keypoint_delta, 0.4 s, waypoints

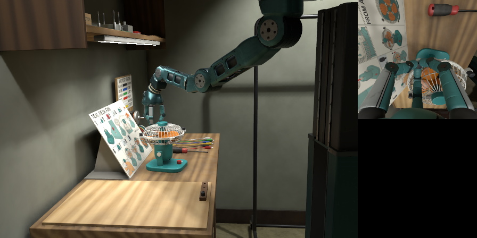R -125 324 1569, -2 100 0, 79 1 -61, 5, tips 0 -8 150, 12 7 151, -10 6 151. Base. Camera 495, -1 19 98, 100 3 0

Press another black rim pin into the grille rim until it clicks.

R499512499478501521533500479t500529478i461478462m538478463
